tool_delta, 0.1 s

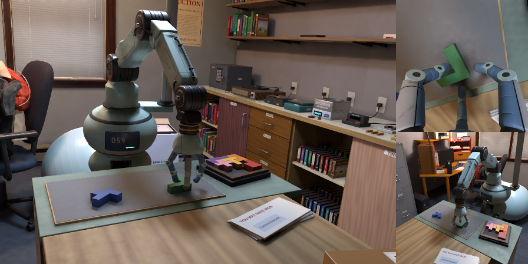R -11 398 980, 0 100 0, 90 0 -43, 55, tips 0 -35 147, 31 18 146, -31 18 147. Base. Camera 438, 2 24 97, 100 -6 0

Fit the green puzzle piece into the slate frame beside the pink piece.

R500500505500500500501t500500500i499500500m500500500
